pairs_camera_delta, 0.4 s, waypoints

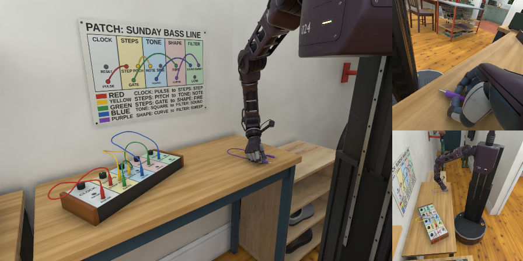R 269 133 879, 40 92 -1, -58 24 -78, 0, tips 15 28 89, 16 45 91, 5 36 60, -8 34 54, -18 33 48. Base. Camera 378, -2 -96 -28

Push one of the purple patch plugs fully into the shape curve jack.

position x=+0 y=-14 z=-4 grip=-1 thumb thumb_x=+0 thumb_y=+3 thumb_z=-1 index index_x=+0 index_y=-3 index_z=-2 middle middle_x=+0 middle_y=+0 middle_z=-3 ring ring_x=+0 ring_y=+0 ring_z=-3 little little_x=+0 little_y=+0 little_z=-2 | base forward=+0 left=+0 turn_left=+0.0
